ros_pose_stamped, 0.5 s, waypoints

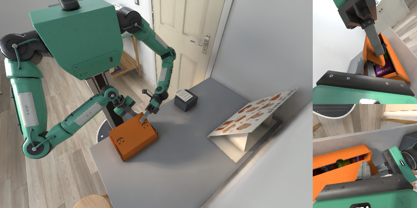R 361 51 897, 33 36 -87, -14 93 33, 0. L 412 64 901, 33 -92 -20, -51 1 -86, 7. Base. Camera 848 -106 1557, -56 35 -75, 58 81 -5
right_pose: {position: {x: 0.3609, y: 0.0508, z: 0.8973}, orientation: {x: -0.040, y: 0.967, z: 0.179, w: 0.179}}
right_gripper: {position: 0.0000}
left_pose: {position: {x: 0.4117, y: 0.0643, z: 0.9012}, orientation: {x: 0.317, y: -0.708, z: 0.629, w: 0.046}}
left_gripper: {position: 0.0072}
base: {forward: 0.0000, left: 0.0000, turn_left: 0.000}

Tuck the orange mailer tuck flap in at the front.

right_pose: {position: {x: 0.3605, y: 0.0507, z: 0.8796}, orientation: {x: -0.039, y: 0.966, z: 0.178, w: 0.181}}
left_pose: {position: {x: 0.4032, y: 0.0643, z: 0.8885}, orientation: {x: 0.275, y: -0.707, z: 0.651, w: 0.002}}
left_gripper: {position: 0.0004}
base: {forward: 0.0006, left: -0.0008, turn_left: 0.000}
